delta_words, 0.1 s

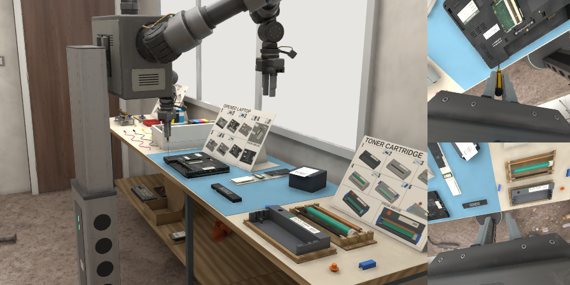R 195 216 1611, 0 100 0, 48 0 -88, 30. L -225 501 2198, 0 100 1, -35 1 -94, 14. Base. Camera 1457, 0 24 97, 100 0 0

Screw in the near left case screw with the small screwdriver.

R right 0 L left 1 down 2 away 2 tipnear 1 cw 31 close 14 B500500500
